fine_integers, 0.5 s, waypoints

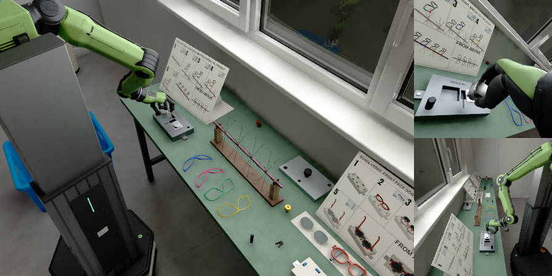R 25 -525 121, -15 -22 -96, -56 -78 27, 40, tips 15 19 124, 24 74 125, 6 74 125, -10 43 56. Base. Camera -1045 196 1151, 53 -49 -69, -70 -71 -3
2489,-52537,12105,27447,-8839,-1182,4033,1492,1870,12434,2379,7387,12521,612,7419,12538,-1003,4271,5584,0,0,0

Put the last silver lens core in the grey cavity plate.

6199,-56786,9977,31089,-1891,-130,2570,1724,4479,11733,2248,6041,12222,604,6213,12193,-999,4232,5605,0,0,0
